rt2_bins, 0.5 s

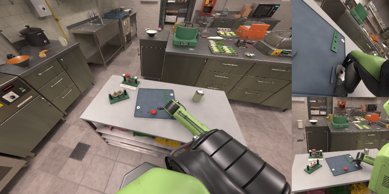R 369 -413 -1, -17 -14 -98, 63 -78 0, 26, tips 16 19 106, 16 76 107, 6 44 73, -10 40 65. Head -28 49. Camera 119 -38 633, 58 -31 -75, -48 -88 0

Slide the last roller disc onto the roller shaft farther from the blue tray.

0 141 140 147 128 128 142 229 129 131 127 129 124 127 128 128 125 128 128 125 128 128
